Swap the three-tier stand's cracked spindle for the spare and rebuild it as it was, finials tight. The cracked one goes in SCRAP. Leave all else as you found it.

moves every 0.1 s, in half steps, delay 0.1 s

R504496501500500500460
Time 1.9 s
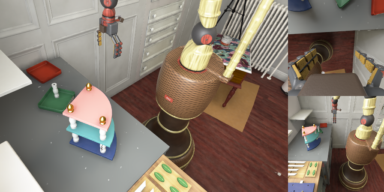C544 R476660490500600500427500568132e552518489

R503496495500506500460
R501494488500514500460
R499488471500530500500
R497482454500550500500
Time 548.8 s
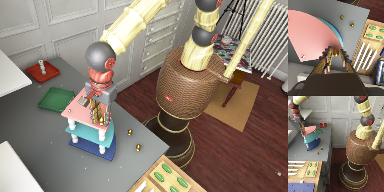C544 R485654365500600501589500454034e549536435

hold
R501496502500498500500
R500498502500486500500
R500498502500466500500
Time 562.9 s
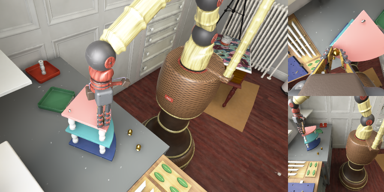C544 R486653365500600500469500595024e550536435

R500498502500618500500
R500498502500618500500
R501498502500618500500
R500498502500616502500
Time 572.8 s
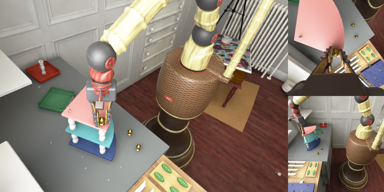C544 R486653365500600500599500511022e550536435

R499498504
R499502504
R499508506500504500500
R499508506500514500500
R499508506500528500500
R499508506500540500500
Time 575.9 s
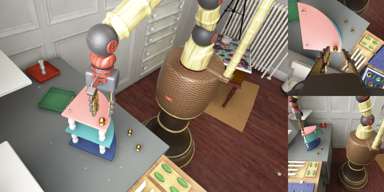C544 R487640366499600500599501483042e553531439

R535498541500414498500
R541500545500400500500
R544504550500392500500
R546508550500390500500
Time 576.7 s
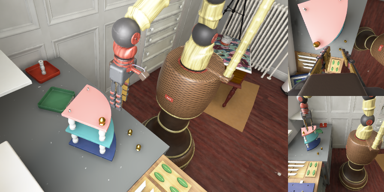C544 R502643382500600500542500591042e564522450

R532590537502420500500
R527598533500432500500
R524604528500440500500
R522608528500444500500
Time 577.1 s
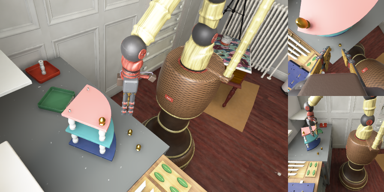C544 R509661389500600500485500599042e563525449

R523608526500444500500
R521604526498444500500
R521598526498448500500
R517588523500454502500
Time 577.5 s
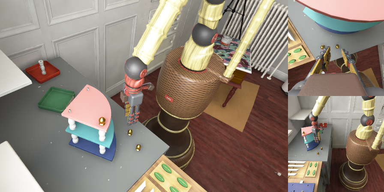C544 R513680393501600500453500588042e558533444

R516574518500464502500
R511558513500474502500
R506540510498486500500
R501522504498494500500
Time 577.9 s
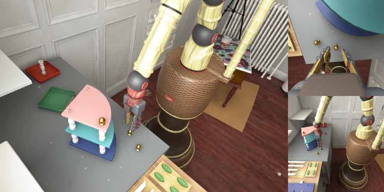C544 R516699397500600501428500569042e554540439

R500508502
hold
hold
hold
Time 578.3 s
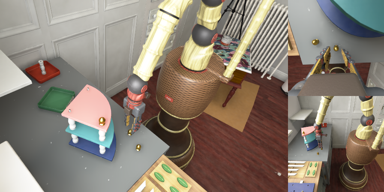C544 R516703397501600500426500567042e552542438

hold
R500504502
R500512502
R501526504502500500500
R499536504
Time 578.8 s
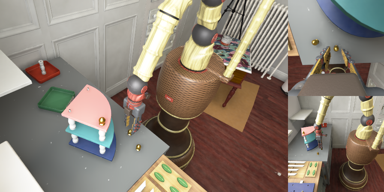C544 R516704397501600500426500567042e552543437

R501540502
R500532502
R501522502
R500512502
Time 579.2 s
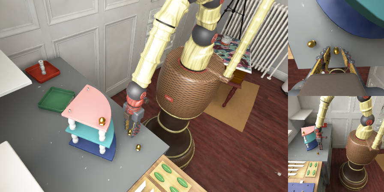C544 R517712397500600501426500567042e549549434

R501504502
hold
hold
hold
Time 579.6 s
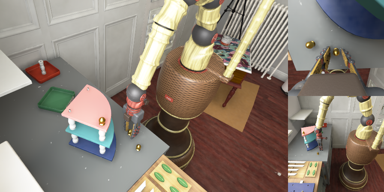C544 R517714397500600501426500567042e548550433

R499498504500500500460
R500498502500500500460
R500498502500500500460
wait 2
R501496502498500500460
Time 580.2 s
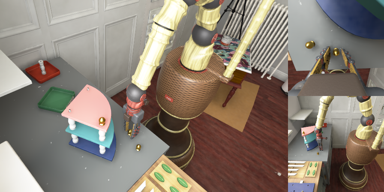C544 R516714397500600501426500567041e548550433

hold
R499496504500500500500
hold
hold
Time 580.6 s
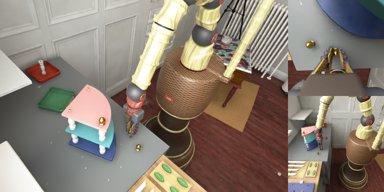C544 R517714397500600500426500567023e548550433

hold
hold
hold
hold
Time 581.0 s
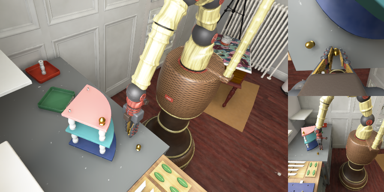C544 R516714397500600501426500567022e548550433

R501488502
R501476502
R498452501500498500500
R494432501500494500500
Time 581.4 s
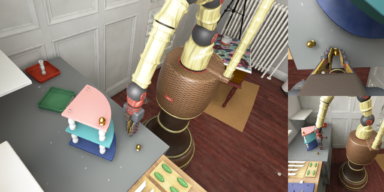C544 R517711398500600501426500567022e549549434

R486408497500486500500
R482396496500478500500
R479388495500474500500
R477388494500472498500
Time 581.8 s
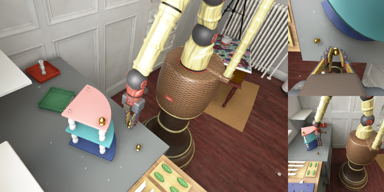C544 R514693397500600500419500558024e554539440

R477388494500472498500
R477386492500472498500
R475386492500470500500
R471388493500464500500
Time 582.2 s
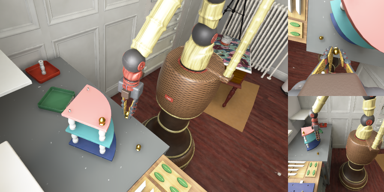C544 R509671395501600500409500542023e560528448

R461396491500454500500
R450402486500442500500
R439420481500426500500
R429438477500414500500
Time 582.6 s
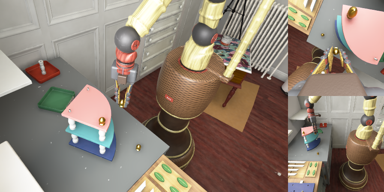C544 R501652392500600500400500508023e563523453

R424462476500406500500
R420476475500402502500
R419486477498400501500
R421490477498400501500
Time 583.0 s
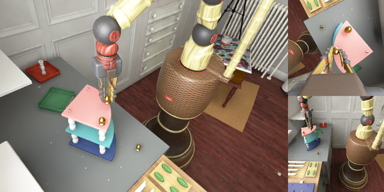C544 R485645387501600501416501446023e556525450

R422490475498400501500
R422490475500400502500
R422490475498402501500
R426492476498404501500
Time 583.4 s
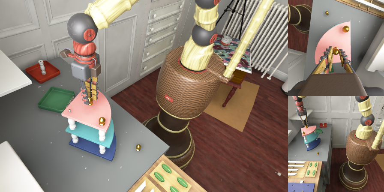C544 R469643381501600501470501405023e546533444

R433492480498414501500
R444494485500426502500
R460502488500444502500
R473512492498460501500
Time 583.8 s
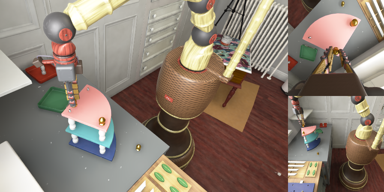C544 R457643377501600501520501402023e536541440

R486518497498478501500
R496516499500490502500
hold
R502500500
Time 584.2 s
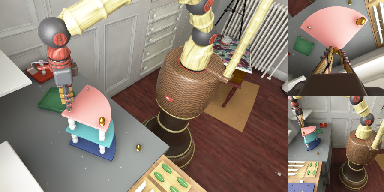C544 R453647376500600500539500408023e533545438

hold
R501498502
hold
hold
hold
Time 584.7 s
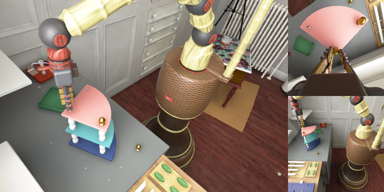C544 R453647376500600500539500408023e533545438

hold
hold
R504496501
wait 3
R502492500
R502488500
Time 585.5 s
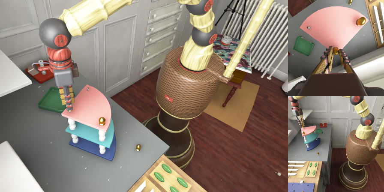C544 R453647376500600500539500408023e533545438

R504486501497500503500
R505488503496500507500
R505492503496500509500
R503494503496500507500
